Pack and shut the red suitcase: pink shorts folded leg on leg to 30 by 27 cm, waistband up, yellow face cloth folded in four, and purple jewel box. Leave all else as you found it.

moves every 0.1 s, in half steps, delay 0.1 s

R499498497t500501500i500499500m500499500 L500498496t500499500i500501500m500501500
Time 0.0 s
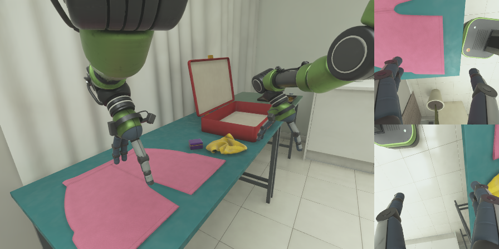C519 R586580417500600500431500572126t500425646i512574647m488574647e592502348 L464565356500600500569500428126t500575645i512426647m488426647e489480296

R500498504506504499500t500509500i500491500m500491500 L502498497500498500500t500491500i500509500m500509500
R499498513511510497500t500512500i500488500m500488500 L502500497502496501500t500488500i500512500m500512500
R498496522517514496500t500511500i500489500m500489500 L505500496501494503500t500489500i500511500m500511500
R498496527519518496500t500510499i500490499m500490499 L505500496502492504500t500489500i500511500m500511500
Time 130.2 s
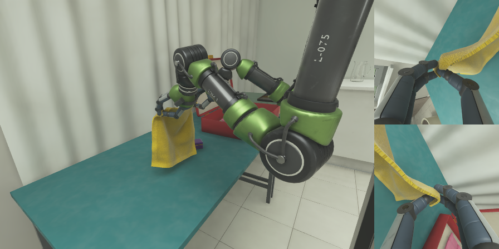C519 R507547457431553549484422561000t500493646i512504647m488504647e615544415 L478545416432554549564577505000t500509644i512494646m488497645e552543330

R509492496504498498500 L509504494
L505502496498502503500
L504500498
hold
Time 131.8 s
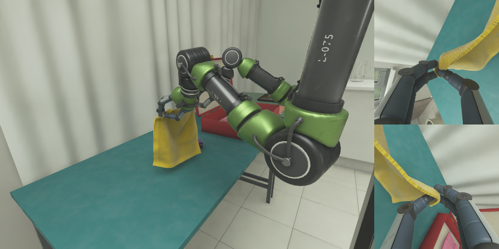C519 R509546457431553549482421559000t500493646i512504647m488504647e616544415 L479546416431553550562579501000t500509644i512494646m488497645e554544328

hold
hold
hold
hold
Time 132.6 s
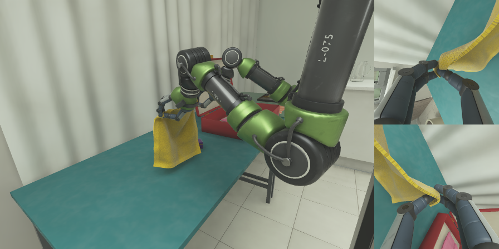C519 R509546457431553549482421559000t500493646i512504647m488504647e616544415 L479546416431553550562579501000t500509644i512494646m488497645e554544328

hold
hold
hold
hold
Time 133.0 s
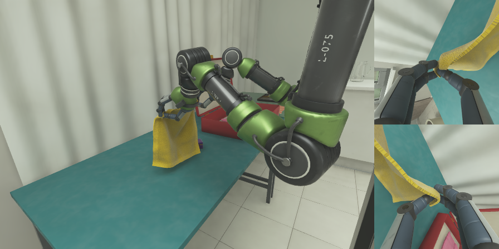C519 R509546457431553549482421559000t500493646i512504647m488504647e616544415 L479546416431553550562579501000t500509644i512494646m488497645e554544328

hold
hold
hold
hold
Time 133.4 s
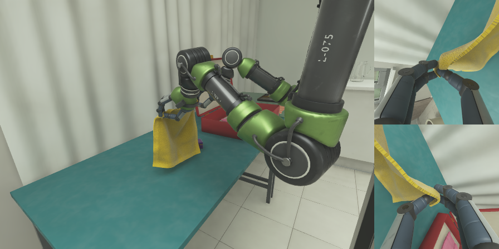C519 R509546457431553549482421559000t500493646i512504647m488504647e616544415 L479546416431553550562579501000t500509644i512494646m488497645e554544328

hold
hold
R507500493 L507500493
R515500488 L512502484
R523500479 L520506472
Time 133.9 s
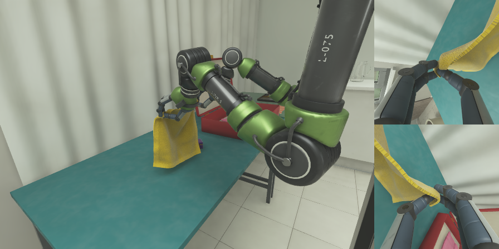C519 R509546457431553549482421559000t500493646i512504647m488504647e616544415 L479547415431553550562579501000t500509644i512494646m488497645e554544328

R531502472501498498500 L525508464499502502500
R536504466 L529514457
R539508463503498499500 L533518455
R540510462503498499500 L534522453497500501500
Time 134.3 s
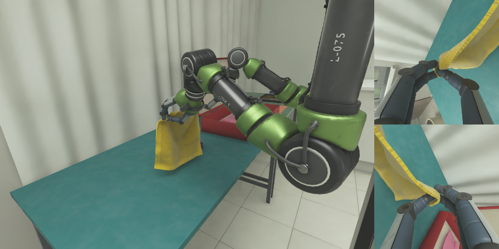C519 R514547452431553549481421559000t500493646i512504647m488504647e621544413 L483548410431553550561579500000t500509644i512494646m488497645e558544323

R541514460 L535524451
R541516460502498497500 L533528450496500502500
R541518460 L533530450
R538520462 L532532452499502502500
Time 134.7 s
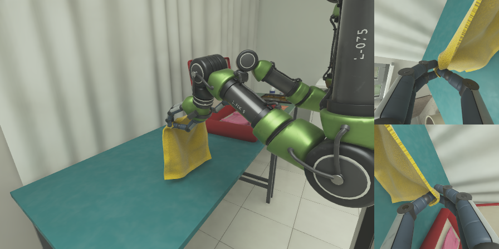C519 R520549446431553549480421558000t500493646i512504647m488504647e630543411 L488553402431553549561579499000t500509644i512494646m488497645e565543314

R535522463 L532532456
R531526465 L527532460
R526524469 L524530465
R520522475 L520528472
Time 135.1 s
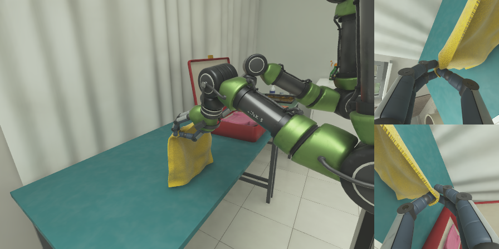C519 R525553440431553549480421557000t500493646i512503647m488504647e638542410 L493558395431553550560580499000t500509644i512494646m488497645e573541305

R514520481 L515522479
L508516486
hold
R502502497 L502502497
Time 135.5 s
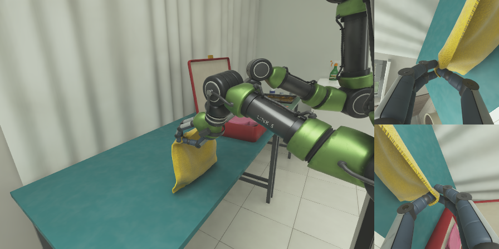C519 R528556437431553549480421557000t500493646i512503647m488504647e643541411 L495562391431553550560580499000t500509644i512494646m488497645e577539301

hold
hold
hold
R493502507 L491502506
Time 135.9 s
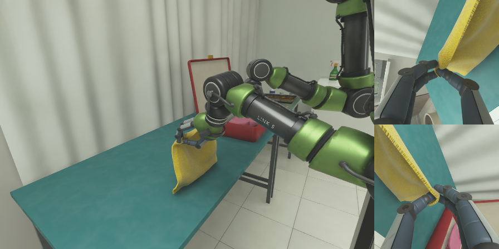C519 R528557437431553549480421557000t500493646i512503647m488504647e643541411 L495562391431553550561580499000t500509644i512494646m488497645e578539300

R483506513 L483506513
R473510521502500501500 L474510519
R469514523 L470512521
R467514527 L466514524
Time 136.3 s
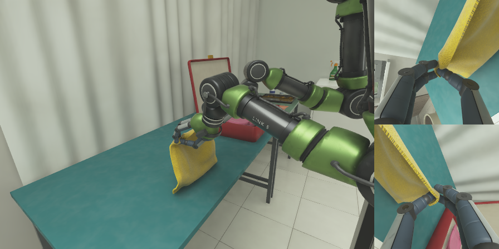C519 R525558439431553549480420557000t500493646i512503647m488504647e641542410 L492563393431553550560580499000t500509644i512494646m488497645e576540303

R464516527 L465514526
R461518528 L463516526
R460518530 L461516528
R459520531 L460518530
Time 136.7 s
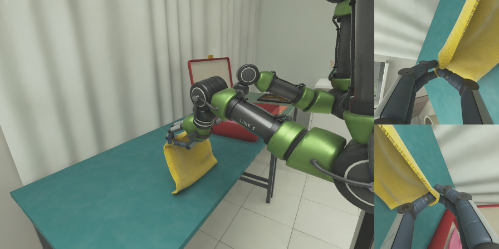C519 R519561444431553550480420557000t500493646i512503647m488504647e635543411 L486566398431553550560580499000t500509644i512494646m488497645e572542308

R458522533 L458518530
R457524532 L458522530
R457524532 L458522530
R457524532 L457522532
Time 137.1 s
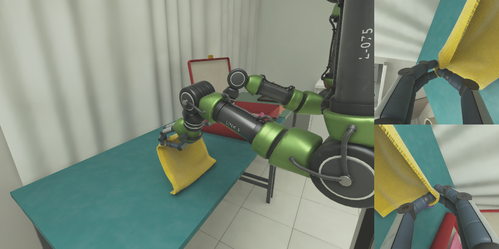C519 R511565449431553550480420557000t500493646i512503647m488504647e628544412 L479569403431553550561580499000t500509644i512494646m488497645e567543314

R457526532 L457522532
R456526534 L457524532
R456528534 L457526532
R457528532 L458526530
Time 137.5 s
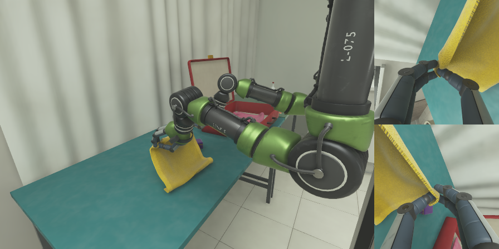C519 R503569455431553550480420557000t500493646i512503647m488504647e621544413 L472573408431553550561580499000t500509644i512494646m488497645e561544320

R458530530 L459526528
R458530530 L459526528
R460530530 L461528528
R461530528 L464528527
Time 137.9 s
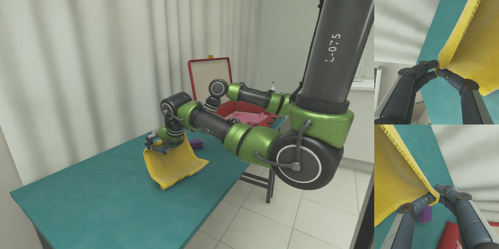C519 R496574460431553550480420557000t500493646i512503647m488504647e613543416 L464578414431553550560580499000t500509644i512494646m488497645e555544326

R464530527 L465528526
R465530526 L466528524
R468528525 L467528522
R470528521 L470526521
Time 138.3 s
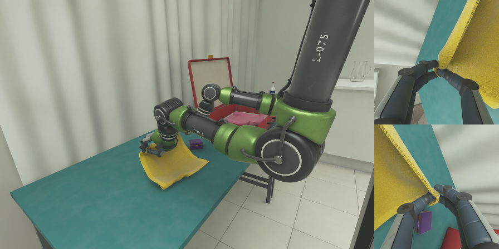C519 R490580464431553550480420557000t500493646i512503647m488504647e607542418 L458583418431553550560580499000t500509644i512494646m488497645e550543331

R472526523 L473526521
R474526519 L475522517
R478520517 L479520515
R486514510 L486512510
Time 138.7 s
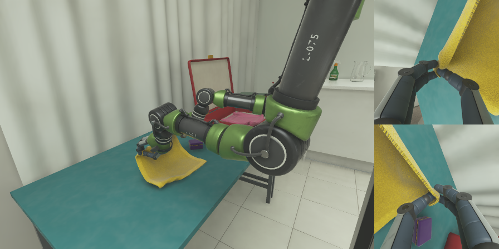C519 R485584468431553550480420557000t500493646i512503647m488504647e602541420 L453587421431553550560580499000t500509644i512494646m488497645e545542335

hold
L499500502
hold
hold
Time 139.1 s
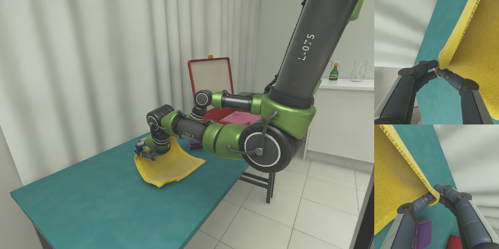C519 R483586469431553550480420557000t500493646i512503647m488504647e599541421 L452589423431553550560580499000t500509644i512494646m488497645e543542336

hold
R500494500 L500494500
R499486502 L497488501
R496478502 L496478502
R496470502 L493472503
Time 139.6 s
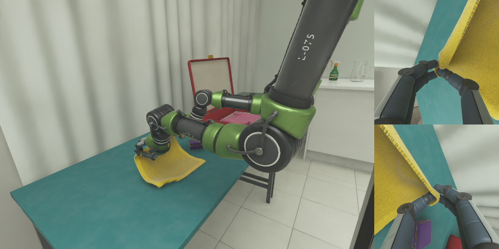C519 R483585469431553550480420557000t500493646i512503647m488504647e599541421 L452588423431553550561580499000t500509644i512494646m488497645e543542337

R495466504501500498500 L493466503
R495460504 L493464503
R495456504 L495460504
R498452503 L495456504
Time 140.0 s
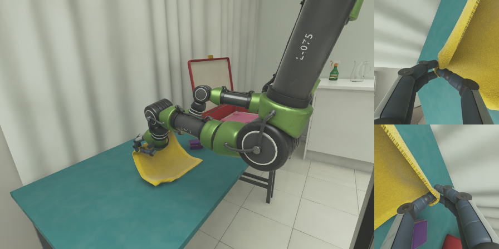C519 R482580470431553550479420557000t500493646i512503647m488504647e598540422 L450583423431553550560580499000t500509644i512494646m488497645e542541337

R499450502 L495452504499500502500
R499448502 L496450502
R500446500 L497450501
R500446500 L500450500
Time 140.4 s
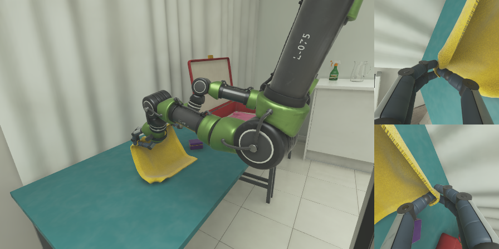C519 R481572470431553550479420557000t500493646i512503647m488504647e596540422 L449576424431553550560580498000t500509644i512494646m488497645e541541339

R503446499 L501450498
R504446498 L504450498
R508448495 L504450498
R509448494 L505452496
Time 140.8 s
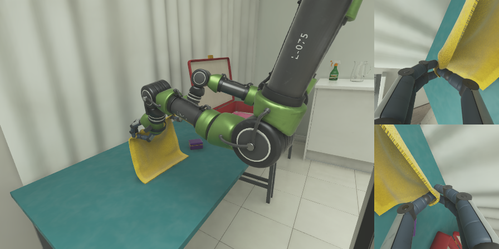C519 R481564470431553550479420557000t500493646i512503647m488504647e595539423 L449568424431553549560580498000t500509644i512494646m488497645e540540339

R511454493 L506454494
R511456493 L508456495
R511460493 L509462494
R510464495 L509466494
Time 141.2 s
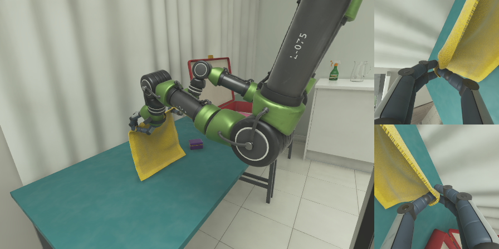C519 R483556469431553550479420557000t500493646i512503647m488504647e594539423 L450561424431553549560580498000t500509644i512494646m488497645e540540340

R510470495 L509472494
R508476495 L508478495
L505484496
R504492498
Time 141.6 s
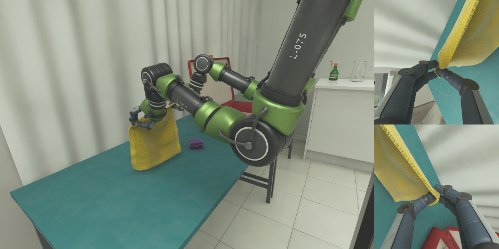C519 R484551469431553550479420557000t500493646i512503647m488504647e594539423 L451556423431553549560580498000t500509644i512494646m488497645e539540340

L501496498
hold
hold
hold
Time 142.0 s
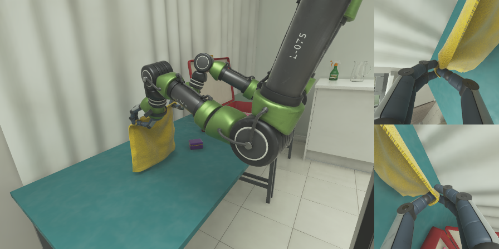C519 R484550468431553550479420556000t500493646i512503647m488504647e594539423 L451555423431553549560580498000t500509644i512494646m488497645e539540340

hold
hold
hold
hold
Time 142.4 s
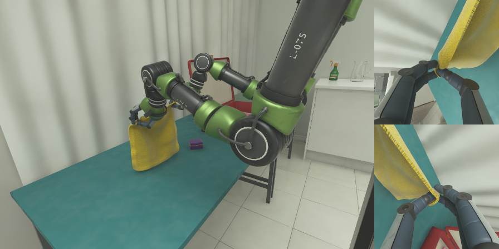C519 R484550468431553550479420556000t500493646i512503647m488504647e594539423 L451555423431553549560580498000t500509644i512494646m488497645e539540340

hold
R509508496 L508508495
R514518492 L512518491
R519528488 L517526487
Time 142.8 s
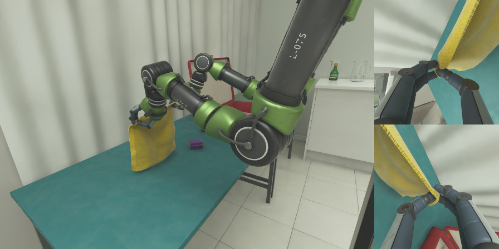C519 R485551468431553550479420557000t500493646i512503647m488504647e595539423 L452556423431553549560580498000t500509644i512494646m488497645e540540340

R521528485499500502500 L520528487
R525528483 L522528483
R529528480 L525526483501500498500
R533524478 L530524479
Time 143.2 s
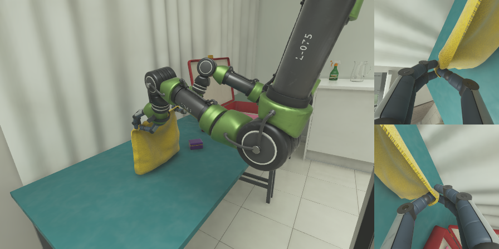C519 R487555466431553550480420557000t500493646i512503647m488504647e599541421 L454560421431553549560580498000t500509644i512494646m488497645e543541337

R536522476 L533520478
R540516470 L537518474
R543514468 L540516470
R546514467 L543516468
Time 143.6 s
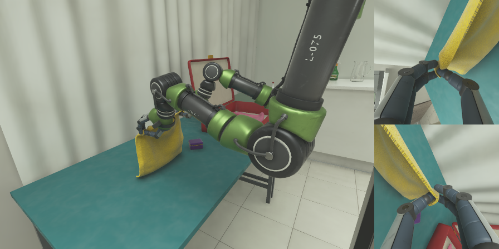C519 R493559462431553550480420557000t500493646i512503647m488504647e605542418 L459564417431553550561579499000t500509644i512494646m488497645e548543333

R549516467 L544516466
R547518466 L544516466
R547522466 L543518468
R546526467 L543522468
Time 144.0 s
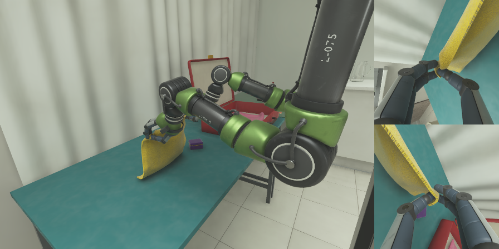C519 R500562457431553550480420557000t500493646i512503647m488504647e614543415 L466567412431553550561579499000t500509644i512494646m488497645e554544327

R545528469 L543524468
R545530469 L542526470
R543530468 L542528470
R542532470 L541530472
